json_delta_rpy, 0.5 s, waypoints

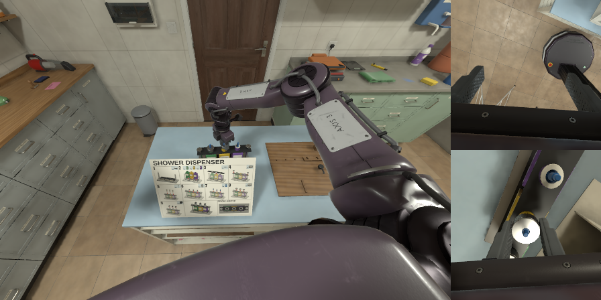R 597 -163 164, 2 -6 -100, -95 -32 0, 35. L 326 484 457, 0 0 -100, 0 -100 0, 110. Base. Head -17 52. Camera 128 -20 753, 59 -19 -79, -30 -95 0

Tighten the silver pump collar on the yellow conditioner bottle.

{"right": {"position": {"x": 0.0, "y": 0.0, "z": -5.8}, "rotation": {"roll": 0.0, "pitch": -0.1, "yaw": -0.1}, "grip": 0.00}, "left": {"position": {"x": -0.1, "y": 0.0, "z": -0.1}}, "base": {"forward": 0.1, "left": 0.0, "turn_left": 0.0}, "head": {"pan": 0.2, "tilt": 0.0}}
